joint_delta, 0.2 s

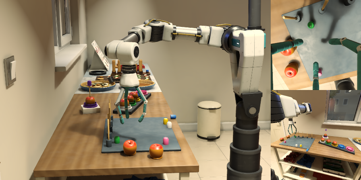R joints 101 7 -106 72 -78 79 20, 549 108 918, 0 -1 -100, -73 -68 1, 73, tips 0 -43 200, 38 22 200, -37 21 200. Torso joints 340. Base. Camera 571 1597 1379, -3 -98 -22, -100 3 -1

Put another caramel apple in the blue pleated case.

R481391508380507509493501t500500500i500500500m499501500
